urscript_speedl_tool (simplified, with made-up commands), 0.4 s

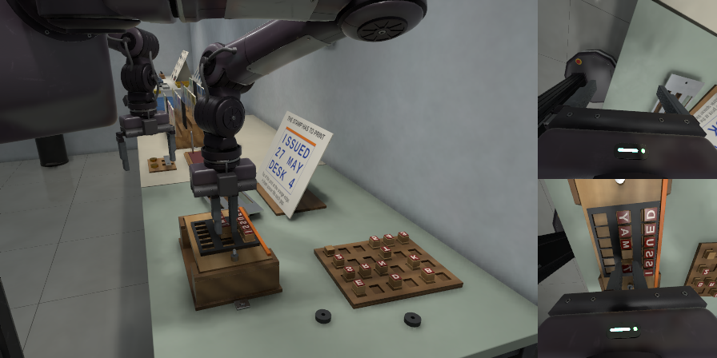R -85 341 653, -1 100 0, 95 1 32, 17. L -309 312 959, 0 100 0, 82 0 57, 110. Base. Camera 1203, 0 36 93, 100 1 0

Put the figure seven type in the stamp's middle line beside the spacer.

right: speedl(in_tool([0.000, 0.003, 0.008, 0.00, 0.00, 0.00]), a=5)
right: rq_move(255)
left: speedl(in_tool([0.000, 0.000, 0.000, 0.00, 0.00, 0.00]), a=5)
left: rq_move(0)
set_base([0.000, 0.000, 0.000])
